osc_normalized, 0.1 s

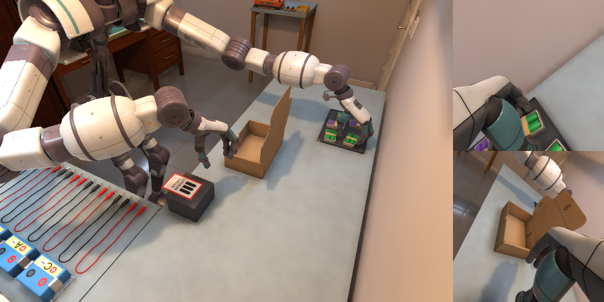R 672 -222 992, 19 -8 -98, 41 91 0, 60, tips 21 18 153, 29 99 155, 6 99 155. L 1034 248 876, 0 0 -100, -99 14 0, 59, tips 21 -19 153, 30 -98 155, 6 -98 154. Base. Camera 1005 -774 1582, -36 66 -66, 88 47 -1

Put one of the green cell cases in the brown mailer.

[0.000, 0.000, 0.000, 0.000, 0.000, 0.000, -0.01, 0.000, 0.000, 0.000, 0.000, 0.000, 0.000, 0.000, 0.000, 0.000, 0.000, 0.000, 0.000, 0.000, 0.000, 0.000, 0.01, 0.000, 0.000, 0.000, 0.000, 0.000, 0.000, 0.000, 0.000, 0.000, 0.000, 0.000, 0.000]
